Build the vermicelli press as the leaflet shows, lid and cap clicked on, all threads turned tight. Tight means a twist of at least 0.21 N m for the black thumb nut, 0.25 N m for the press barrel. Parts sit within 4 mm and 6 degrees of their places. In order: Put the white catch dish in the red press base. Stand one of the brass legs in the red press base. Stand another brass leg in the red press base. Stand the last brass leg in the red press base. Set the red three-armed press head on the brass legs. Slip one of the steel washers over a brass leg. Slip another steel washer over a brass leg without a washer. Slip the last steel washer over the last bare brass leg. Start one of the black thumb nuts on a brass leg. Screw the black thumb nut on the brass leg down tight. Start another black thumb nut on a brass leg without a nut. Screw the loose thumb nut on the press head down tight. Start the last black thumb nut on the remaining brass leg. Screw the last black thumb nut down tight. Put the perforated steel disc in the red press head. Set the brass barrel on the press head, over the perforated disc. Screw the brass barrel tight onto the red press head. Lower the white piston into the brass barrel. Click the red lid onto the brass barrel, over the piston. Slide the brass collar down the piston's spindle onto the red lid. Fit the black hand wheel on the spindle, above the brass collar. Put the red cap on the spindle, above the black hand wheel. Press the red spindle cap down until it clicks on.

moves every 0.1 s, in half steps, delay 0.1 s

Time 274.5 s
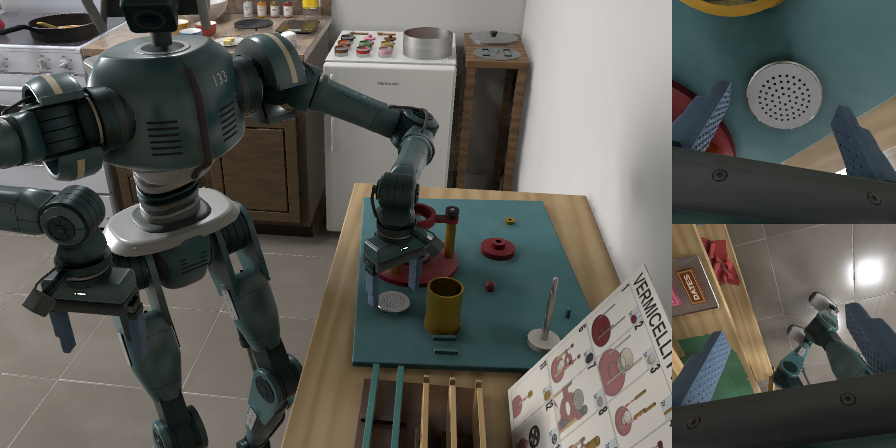C530 R417651424499600499401499513096e343590437 L524680492500600499417499445084e539627566

L499516498
hold
hold
L501500502500500500460
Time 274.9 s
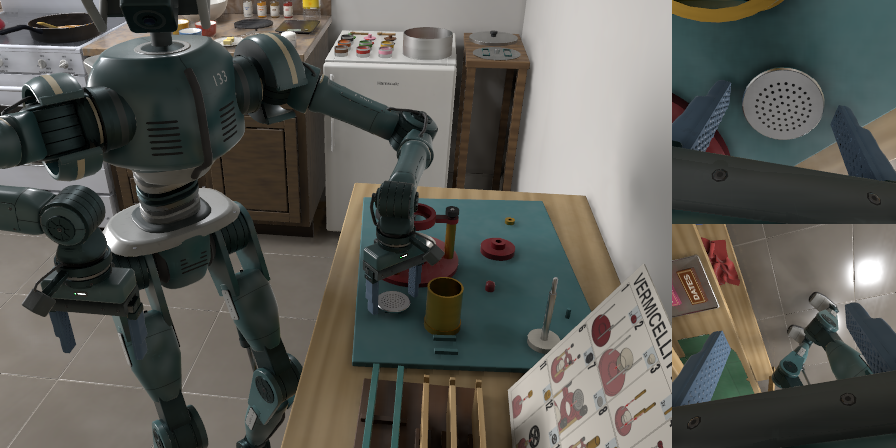C530 R417651424499600499401499513096e343590437 L524682491500600499417499445084e539628566

L501500502500500500460
L500500500500500500460
L500500500500500500460
L500500500500500500460
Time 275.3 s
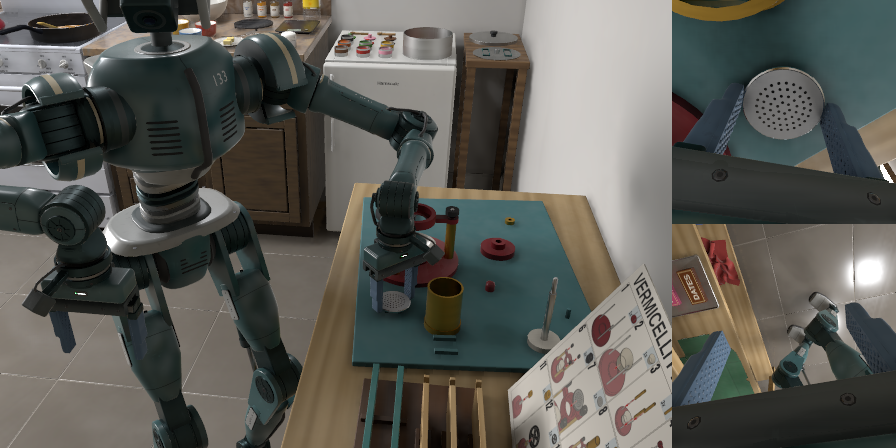C530 R417651424499600499401499513096e343590437 L524682492500600499417499445064e539628567

L500500500500500500490
L500500500500500500490
L500500500500500500490
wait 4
L500468500
L504434503
L514410506
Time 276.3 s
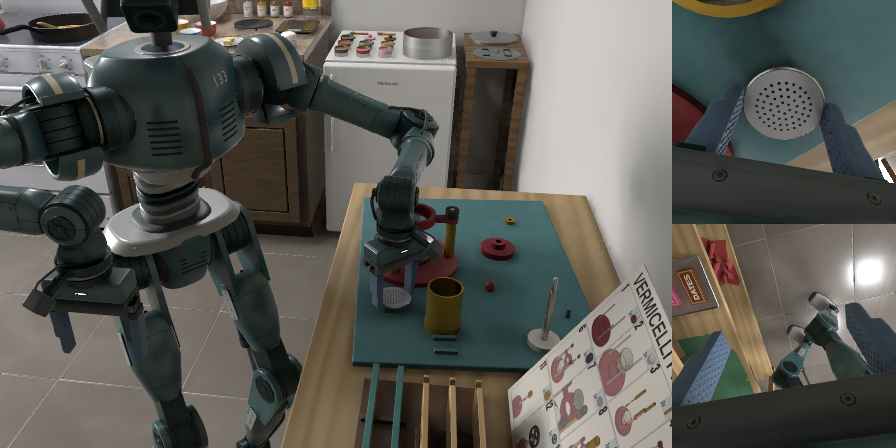C530 R417651424499600499401499513096e343590437 L524678492500600499417499445063e539627566

L524400512
L536404526
L548412540
L553432558
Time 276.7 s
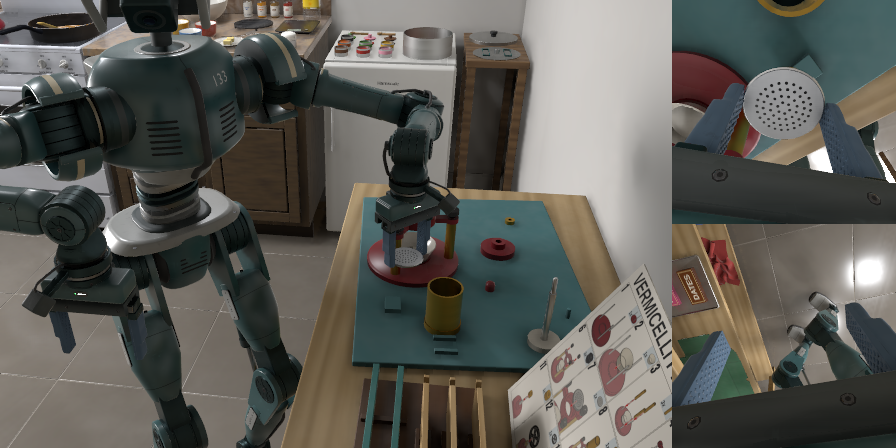C530 R417651424499600499401499513096e343590437 L531657496500600498417499445063e542619569

L552448577
L537466591
L522480601
L502492601501500502500
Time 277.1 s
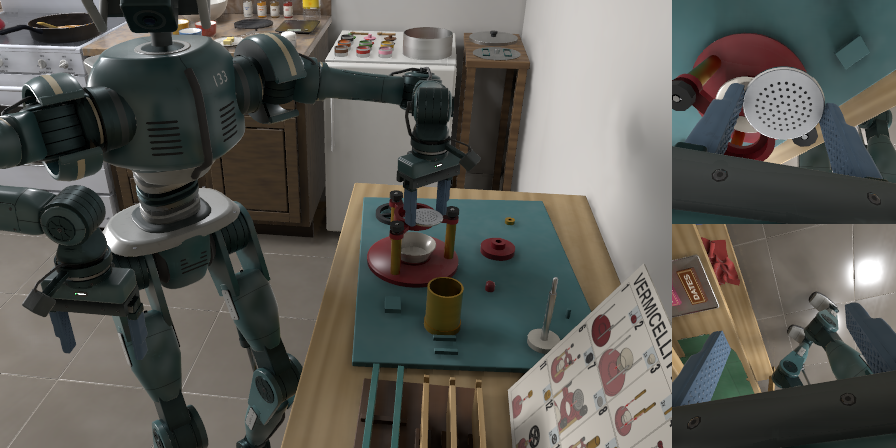C530 R417651424499600499401499513096e343590437 L540647513500600498417499445063e543612585

L485500592
L481514562
L487524532
L494518510
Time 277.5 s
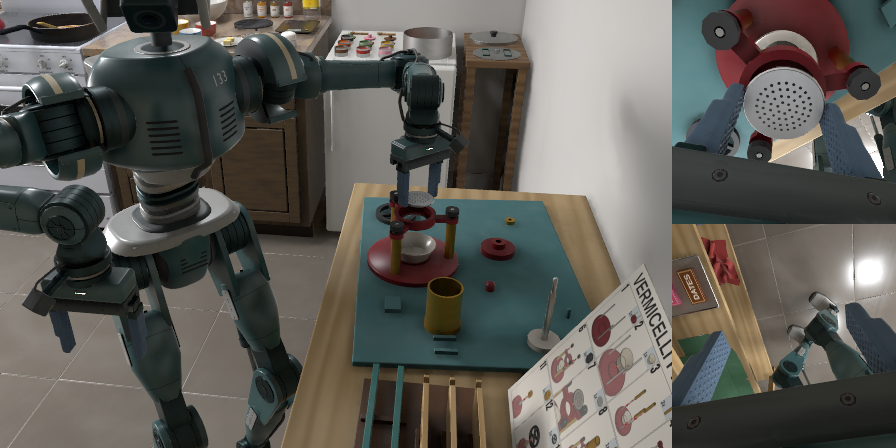C530 R417651425499600499401499513096e343590437 L538649530500600498416499445063e539607605

L499508503
hold
hold
hold
L499512498498500496500
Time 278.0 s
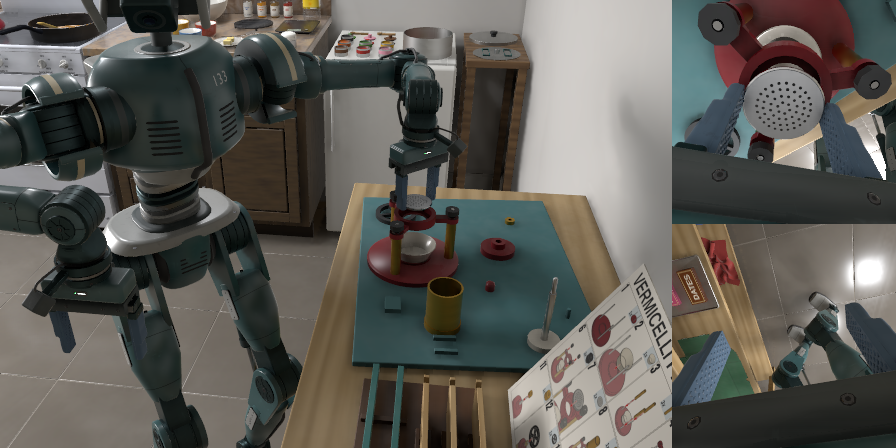C530 R417651424499600499401499513096e343590437 L538651531500600499416499445063e539607606

L499526498495500496500
L499526498
L500518500
L500510500
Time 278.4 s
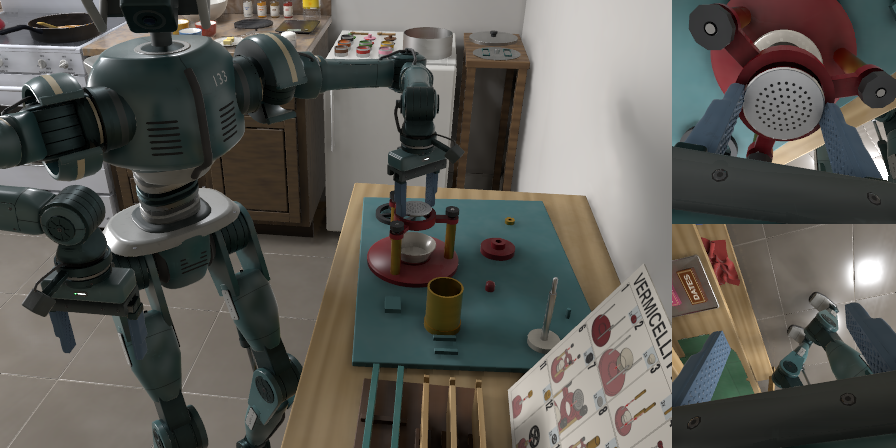C530 R417651424499600499401499513096e343590437 L538655531502600497417499445063e538607608

hold
hold
L500502500500500500510
L500502500500500500509
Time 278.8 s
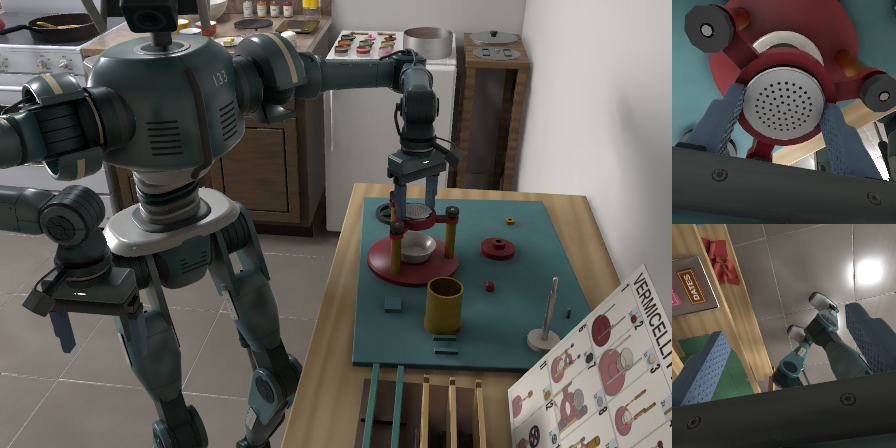C530 R417651424499600499401499513096e343590437 L538656531502600497416499445063e538607608

hold
hold
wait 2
L500482500500498500500
L500462496500496500515
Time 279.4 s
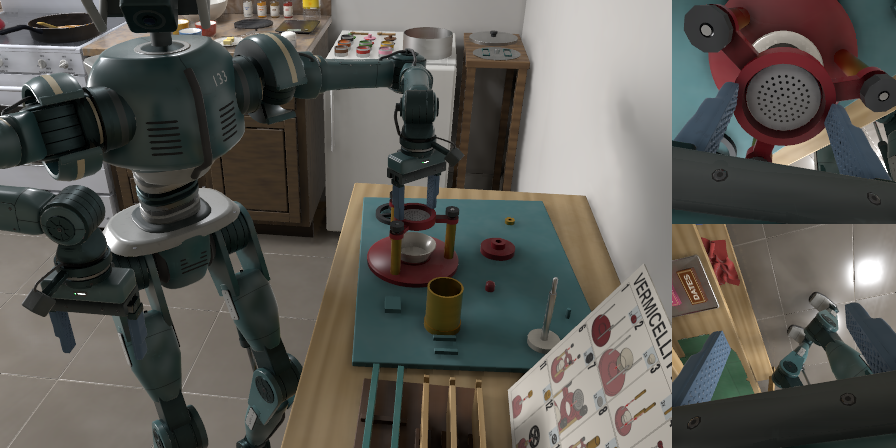C530 R417651424499600499401499513096e343590437 L538655531502600497417499445072e538607608

L504464478500486500500
L507478458500474500500
L509492445500468500500
L509502441500466500500
